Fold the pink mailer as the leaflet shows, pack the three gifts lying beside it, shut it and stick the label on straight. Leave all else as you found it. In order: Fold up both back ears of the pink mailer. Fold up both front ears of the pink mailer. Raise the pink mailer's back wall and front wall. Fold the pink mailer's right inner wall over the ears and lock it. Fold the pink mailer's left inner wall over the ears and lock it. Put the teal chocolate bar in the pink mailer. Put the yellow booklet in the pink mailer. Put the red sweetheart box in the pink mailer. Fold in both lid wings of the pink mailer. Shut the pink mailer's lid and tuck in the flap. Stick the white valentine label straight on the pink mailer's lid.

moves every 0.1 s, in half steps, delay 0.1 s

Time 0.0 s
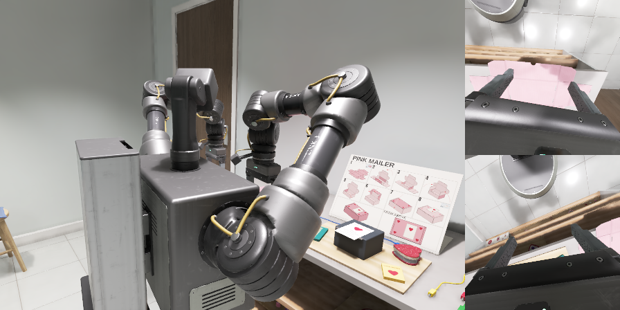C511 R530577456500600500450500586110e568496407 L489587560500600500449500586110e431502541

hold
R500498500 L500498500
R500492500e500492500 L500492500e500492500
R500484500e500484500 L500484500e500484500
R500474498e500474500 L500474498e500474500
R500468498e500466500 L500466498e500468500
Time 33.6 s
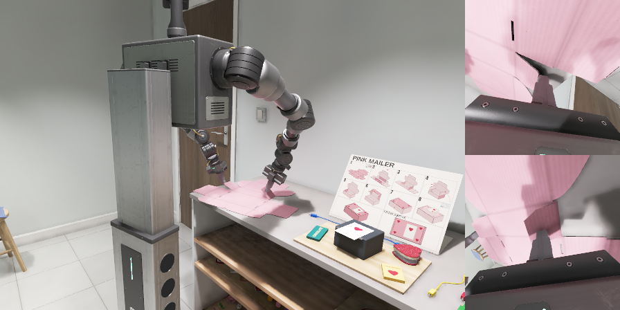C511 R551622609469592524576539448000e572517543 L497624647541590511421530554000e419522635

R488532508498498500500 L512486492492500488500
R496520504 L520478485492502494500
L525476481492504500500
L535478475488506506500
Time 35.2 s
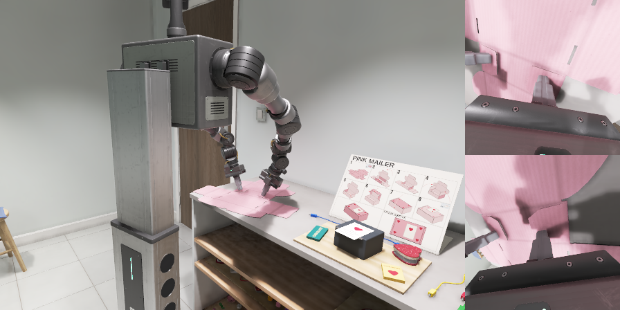C511 R548627612468592522576539448000e562522548 L519627631532592478424539552000e455525619

hold
R506496496 L500494502
R514482490498500498500 L496478504502500502500
R531460477494502490500 L480456515508500510500e475456545
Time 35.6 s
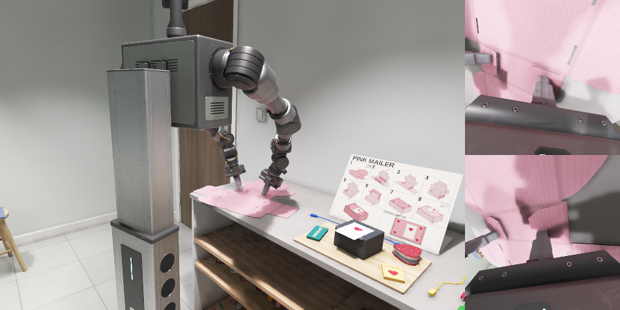C511 R548626611468592522576539448000e565521547 L519627631532592478424538552000e453524621

R547442464489502482500 L463440523513502520500
R556446450483500475500 L439448528517502527500
R556466436479500471500 L423468524521500529500
R539488419479498473500 L408490505519502527500
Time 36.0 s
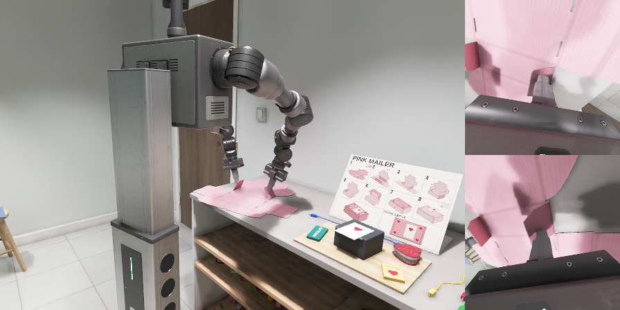C511 R556618605478596516579527446000e573512545 L513618635521597485420525555000e450515628

R519502401483496477500e537474477 L401504479515504522500
R493512392489492484500 L402516453508508514500e441498526
R472518389494492490500 L408520435506508508500e441506520
R462522389496492494500 L412522425504508506500
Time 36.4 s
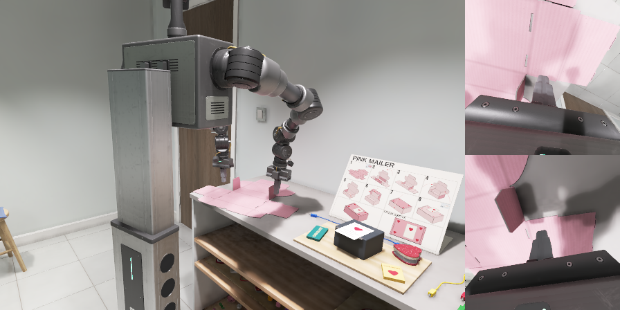C511 R561617587494600504584507446000e581506540 L494618632506600496419507559000e440512634

R462524389496492496500 L412522425504508506500
R463524391496490496500 L414524427502508506500
R463526397496492496500 L418524431502508506500e458522501
R469532421496494496500e507542464 L438530446502508504500e476524495
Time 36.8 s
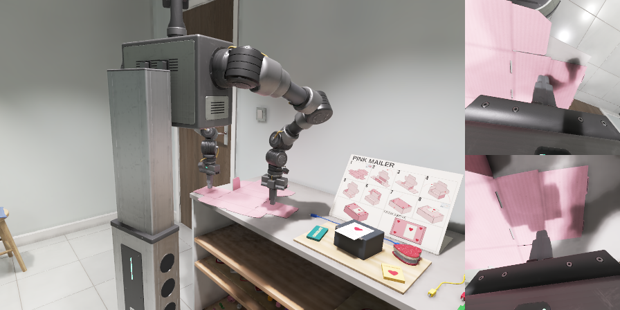C511 R554622564498600502587503451000e587509532 L476622617502600499423502563000e428516636

R478536449498496498500e497546472 L463536463e490526490
R489534474 L483536481
R496528494 L498528494
R498516502
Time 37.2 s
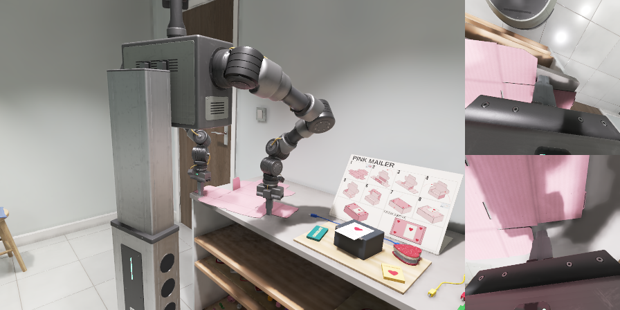C511 R549628552500600500589500454000e587517526 L467628609500600500425500566000e425521634

hold
L500504500
hold
hold
R490500506502500500500 L506502496502500500500
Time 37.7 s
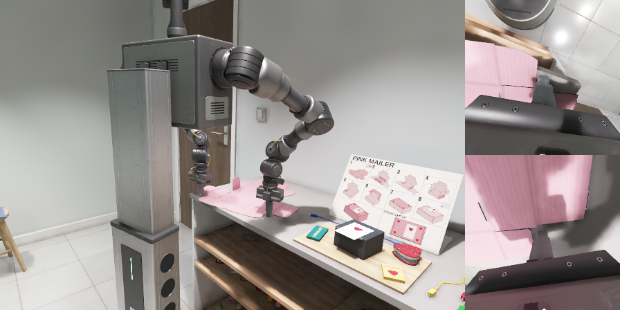C511 R549630552500600500589500454000e587518526 L467630609500600500425500566000e425522634

R484500509502500498500 L512500490502500498500
R484498509 L514500490
R492498506502500498500 L510500494502500498500
R494496504512500494500 L506496496512500492500
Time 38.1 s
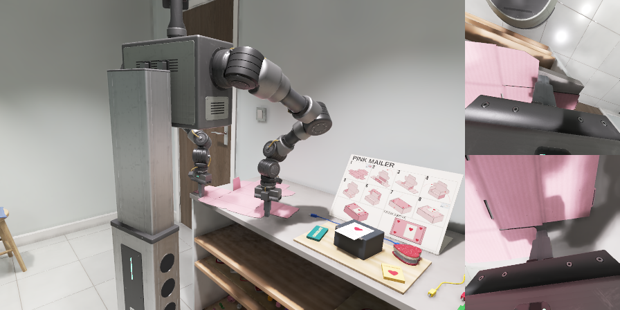C511 R547630553502600501589499454000e585519527 L468630608500600501425499566000e426523633

R494492506524498487500 L508492496521500483500
R494486504534498487500 L508488496525500473500
R492482504538502491500e526516441 L508482494523500467500
R490480504538508503500e535520415 L508480492511494464500
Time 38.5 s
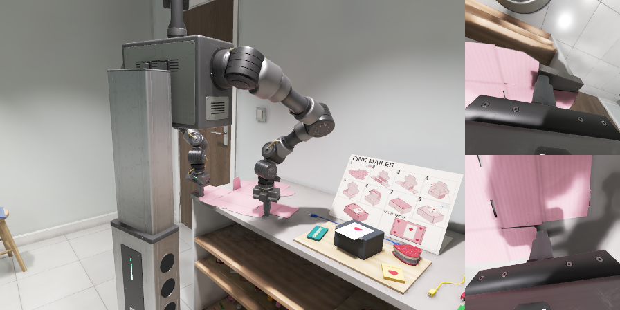C511 R547628554510598517589499454000e587520524 L468629608512598516425499566000e423524633

R490478506534512513500e539512409 L508478494501488464500e424496508
R488476508531514523500e537500415 L508484494493488472500
R484472511525514531500 L508490496491490482500
R479472517521510535500 L506494498492492488500
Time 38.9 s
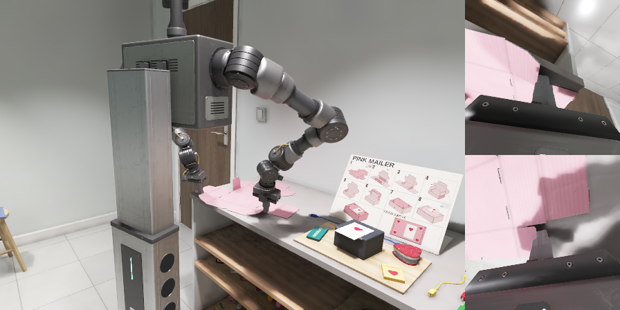C511 R545623554501592538582521447000e595521505 L469625607531594518421515559000e408524634

R471472521517504533500 L506496498494494492500
R459474529505498528500 L506496496496496492500
R453478534491494520500 L504498500496496494500
R447486538481490517500 L502498500496496494500
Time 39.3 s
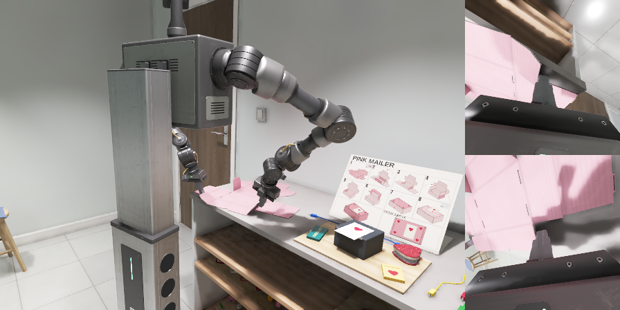C511 R538618559483589542576539448000e597520503 L470624606534593516420520556000e404524634

R445498540478488515500 L502498500496498492500
R445512538478488515500e465496587 L502498498494500492500
R449522534480490513500 L502498498492500490500
R459532527484494511500 L504498498492500488500
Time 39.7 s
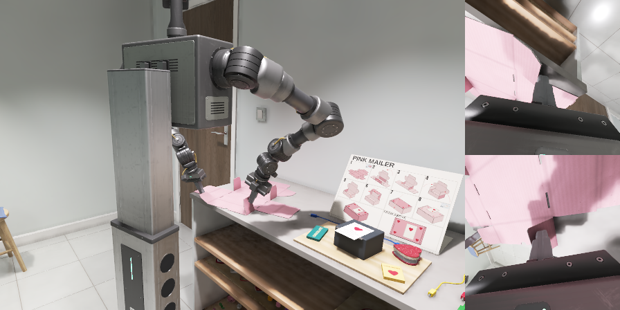C511 R528619566472592529576539448000e593519516 L470624606538591513420526554000e402524634

R467538523488496506500 L504496496492500486500
R478538515 L508490496492500486500
R488532508 L512486492492502488500
R494522502 L518480485492502494500e506488506
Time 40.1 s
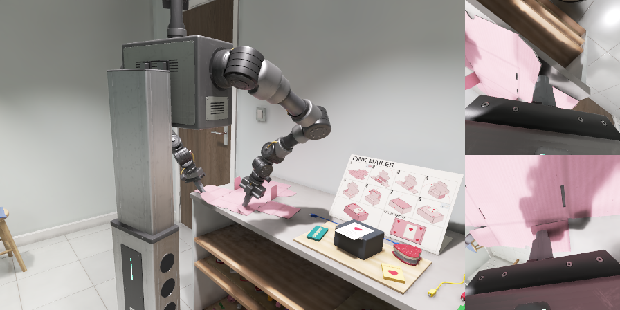C511 R522626570468592522576539448000e585522525 L471623606546588508423536552000e397524633

L525476481492504500500
L535476475488506506500
R500506500 L541482473484508509500
L547490468482508513500
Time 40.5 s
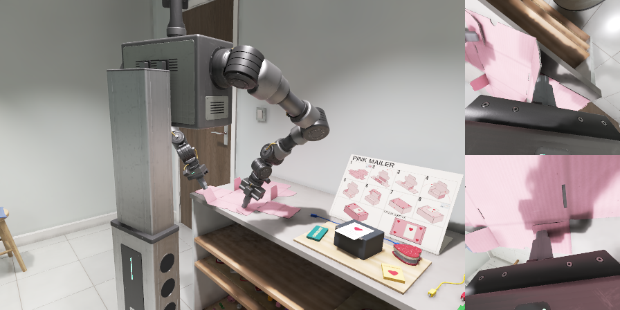C511 R522627570468592522576539448000e583524525 L478618601545589498424539552000e403521636

L553498464480510515500e590490505
L557510462478510515500e596496497
L553522464480510515500
L543534471484508511500
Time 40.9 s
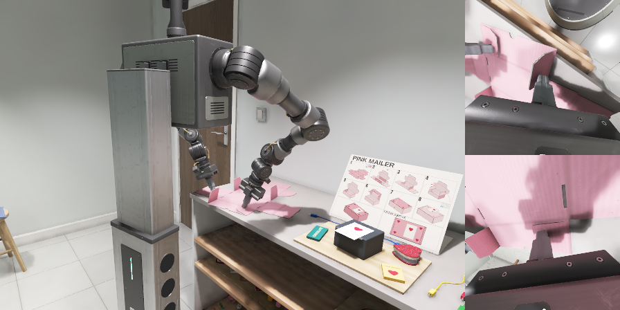C511 R522627570468592522576539448000e584524525 L487619594537592485424539552000e416520636

L533540479490506508500
L520538487
L512532494
L506520498
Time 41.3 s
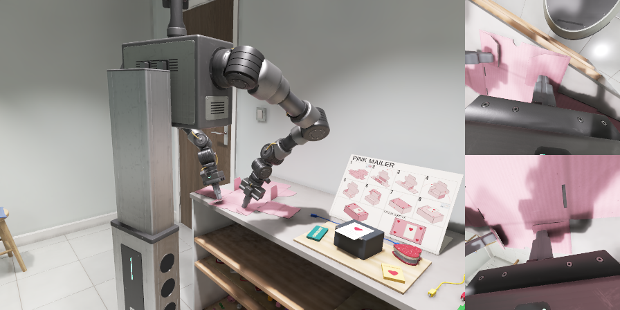C511 R522627570468592522576539448000e584524525 L493626590532592478424539552000e427524632

hold
hold
R506496496 L502492500
R516482489498498498500 L498476502502500502500
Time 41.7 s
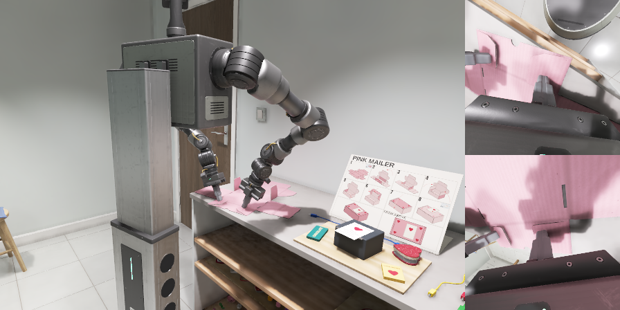C511 R522627570468592522576539448000e583524525 L493627590532592478424539552000e428525631

R535460477494500492500 L484454513506500510500e509458522
R543444463490502486500 L467442525513504516517e513440528
R522450433486512486500 L457452535514516512500
R493466412484524491500 L455470541514528506529
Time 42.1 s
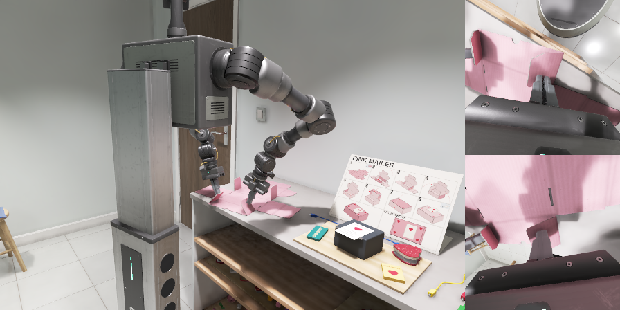C511 R528619565474595518578532445000e588518524 L489619593525595483423531556011e429519634

R465482413486532494500e502506492 L459486545512534500500
R452490432488534498500 L467492545510538498515
R443500466488536500500 L477496543510540498500
R442506498488538500500 L491498542510538498512
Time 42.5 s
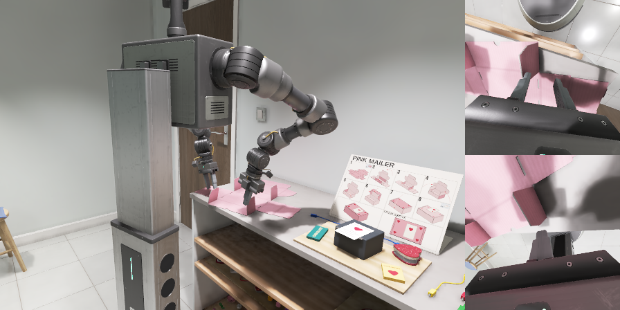C511 R521615549480597514564523427000e589517522 L482615602522596485439525575047e425511638

R441508518490538498500 L505500544510538496500e512478506
R447508524490538498500 L515502546510538496512
R453508528492540498500 L521502543510538498500
R459508529492540498500 L525502543510538498511e518498497
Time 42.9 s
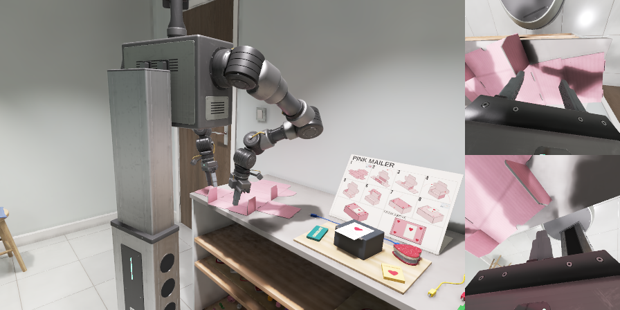C511 R510617553484598512543517411000e579523531 L483616611520597486462521590070e426507640

R463510529494540498500 L527502543510538498500e518500495
R463510529494540498500 L525502543508538498508
R463508529492540496500 L527502545508538498500
R463508529492540496500 L529504545510540498507e530494493
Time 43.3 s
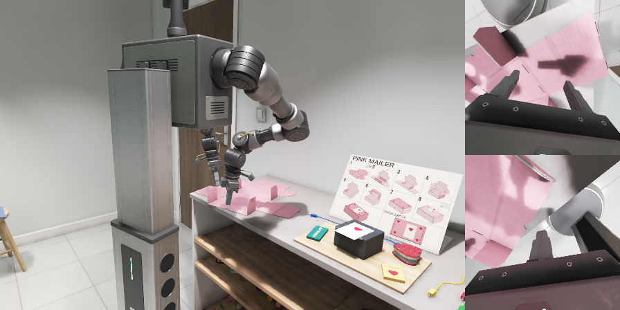C511 R501619559489599511513512402000e566528540 L489616621518598487491515598089e433505639

R463508529494540496500 L529504545510540498500e526504491
R463510529494540498500 L529504545510538498500e524510489
R463508531494540498500 L529504545508538498500
R463510529494540498500 L531506545508538498500
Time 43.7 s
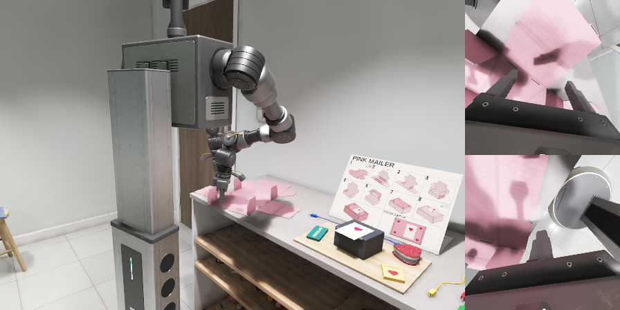C511 R495620565493599508489508401000e558531545 L494617629516598488515509598096e437506637

R463510527494538496500 L531506545508538498500
R463508527494538496500 L531506545510538498500
R461508529494540498500 L535506545510540498500e545514475
R461508529494540498500 L541508539508536498500e549524466
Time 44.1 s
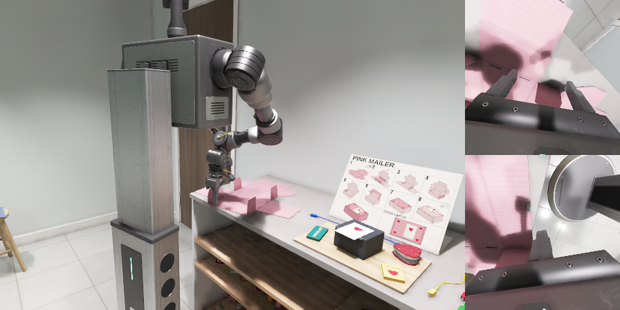C511 R486623571497600505459503409000e543534549 L502618640514598490545503589096e448507633

R463508529494540498500 L554512512506526500500e563530454
R465510527494538498500 L564516488506516504500e574532440
R475520523496528498500 L557514478e564526444
R486532514498518498500 L539510481
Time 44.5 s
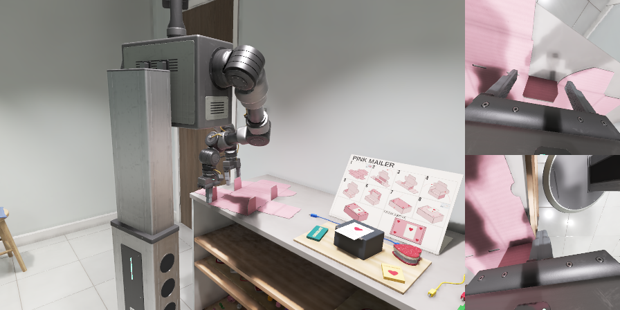C511 R479625577499600501437500422000e532536551 L513621639512599491556501583096e461513622

R494532508 L518504489502500502500
R496524504 L504502496
R498512502500500500500
hold
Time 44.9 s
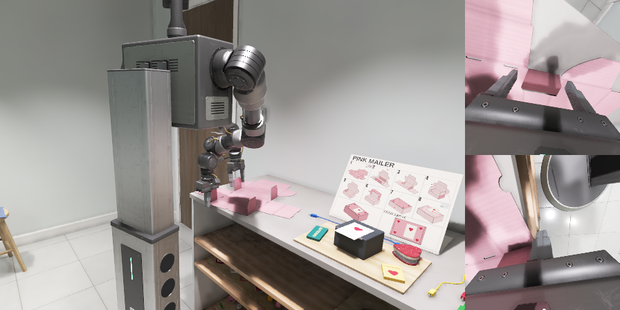C511 R478630578500600500434500425000e528537551 L515622638511599492556501583096e464514619

hold
hold
R502496500 L498500496
R504494502 L496500490
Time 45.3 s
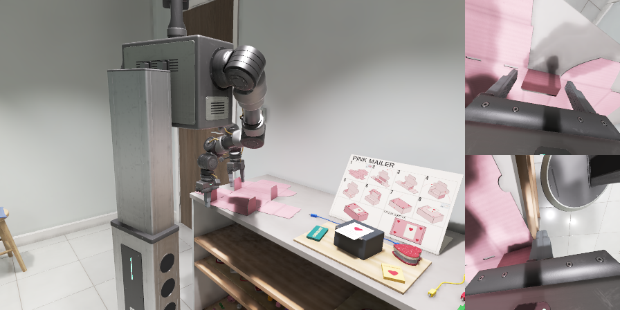C511 R479630578500600500434500425000e528538551 L515622638511599492556500583096e463514620

R506496506 L492500486500498500500
R508498510500500502500 L489500484
R508500512 L489500484
R508500512502500502500 L494498488
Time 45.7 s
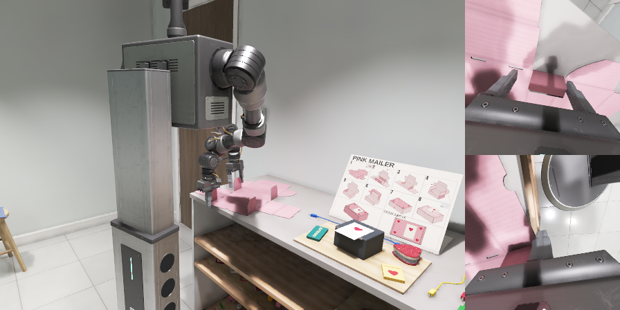C511 R480629579499600500434500425000e529537551 L513622636511599492556500583096e461513622

R506500510 L496500490500500500500
L496502492
R506498508504500502500
R506496506506502506500e528496497 L496502492
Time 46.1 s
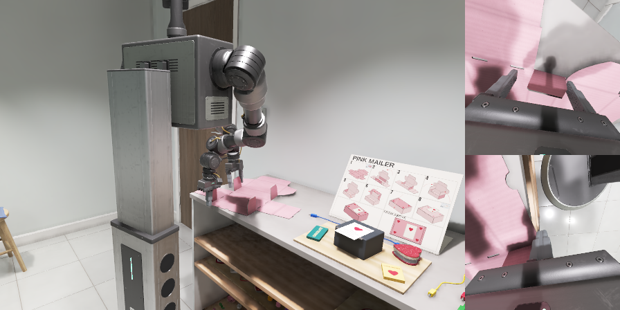C511 R480629580498600500435499424000e530537551 L513621635512599494555499583097e459513623

R506494506512502514500 L494500492
R506490508517502517500 L494498490
R508486508523500519500 L494498488
R508480510528500515500 L496498488
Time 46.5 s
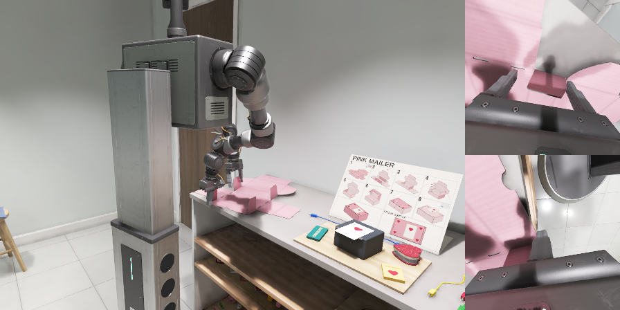C511 R480628580488599507435498424000e538537548 L513621635512599494555498583097e459512624

R510474512532494503500 L494500488
R513468518534490491500 L494500488
R517468523533486483500 L492500486
R519468527531486479500 L492500486
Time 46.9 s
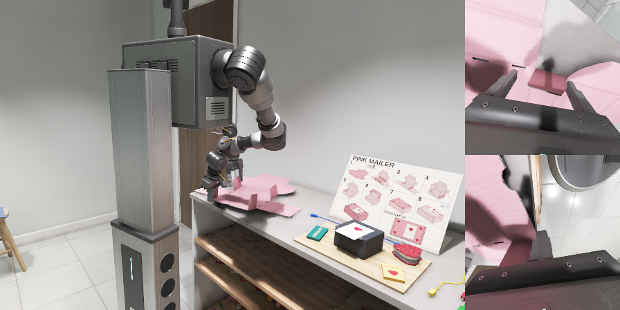C511 R481623581485595526440512421000e549538544 L513620635513599494555498583097e458511625

R525468535525492475500 L491502484
R531468543519500473500e477478527 L489502484
R534472549513506474500e467480529 L489498482
R534480549507508476500e463484527 L487494480
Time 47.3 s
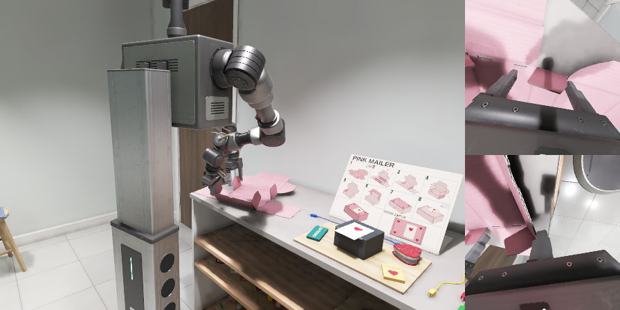C511 R485617586498592539448532421000e548535547 L513618634513599494555498583097e457510626

R532488547501508480500 L487490478
R529490543495508482500 L487486476
R523494531496506488500 L485484474
R515498522498504492500 L485484474
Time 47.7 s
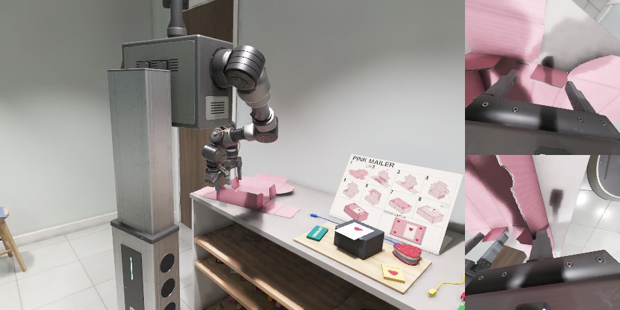C511 R490614594512592538448538423000e542532551 L511616631512599494555498583097e455508628

R515502516 L485488472
L483492473496502502494
L483496473
R510504514 L481498471
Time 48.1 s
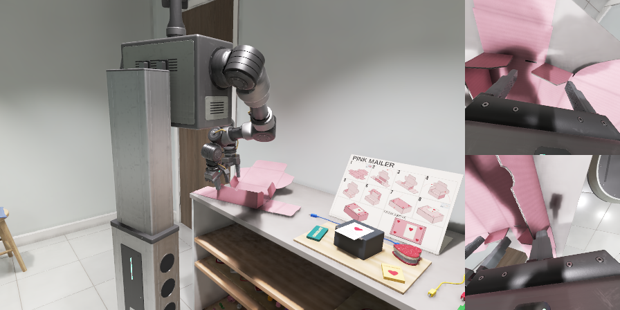C511 R491614595513592537448538423000e540531552 L509612627513599495556497583096e452505631

L479502469
L479506469
L479510469
L479512471492500504494
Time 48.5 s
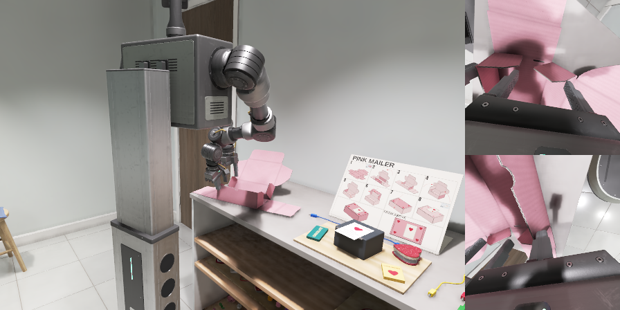C511 R491614595513592537448538423000e540531552 L506609622514599496556496583092e449503633

L479516471
L479522471492500506487e498508498
L481530475
L485536482
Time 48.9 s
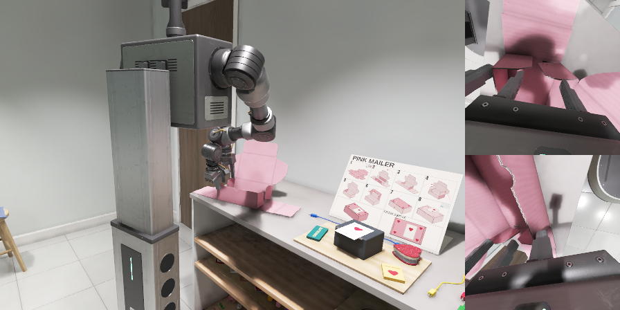C511 R491614595513592537448538424000e540531552 L503609617513599495555497583073e446503634

L488538490
L492538496
hold
hold
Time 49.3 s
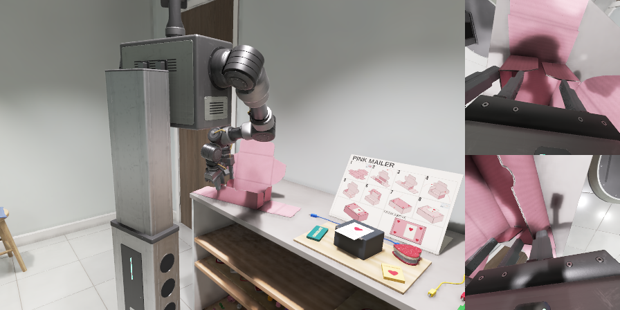C511 R491614595514592537448539424000e540531552 L501610614514599496555496583072e446504634

hold
R512500502 L494536500492500504504
R514496488500500498500 L492536498
R525490467496492496500 L490534496
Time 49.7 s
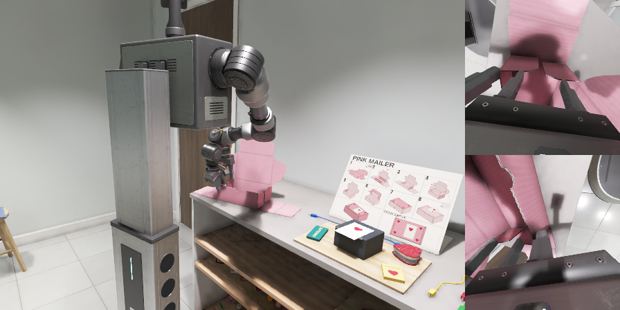C511 R491614594514592537448539424000e540531552 L501610614514599496555496583074e446504634

R535484453490484492500e528480503 L492534498
R546484446486476490500e533452519
R550482450482470489500e533434529
R559486452480466489500e543436521
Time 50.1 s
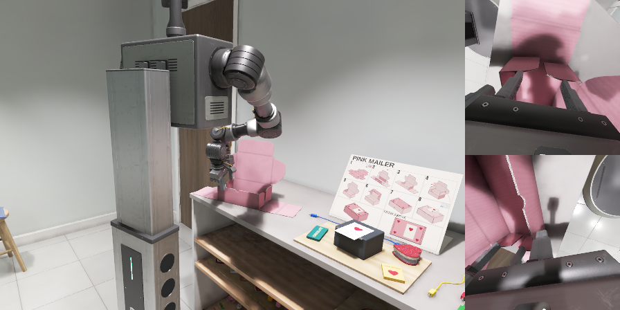C511 R499610583514594532463535414000e547524554 L501610613513599495555497583075e446505634

R565488454482466489500e550452504
R569494458484464493500e564466486
R575496462484464495500
R577500466486462496500
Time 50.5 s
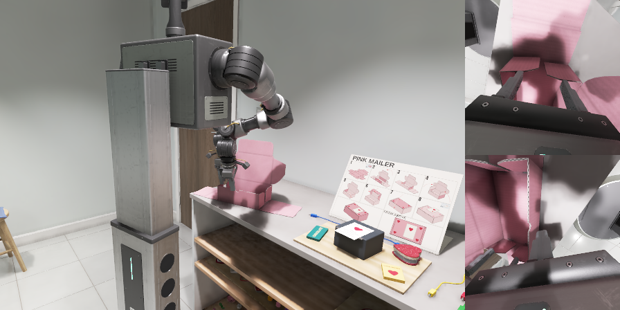C511 R512608573513596525488527404000e560516553 L501610613513599494555497583075e446505634

R577502468486462496500
R577504466486462496500
R577502468488464496500
R577502468488462498500
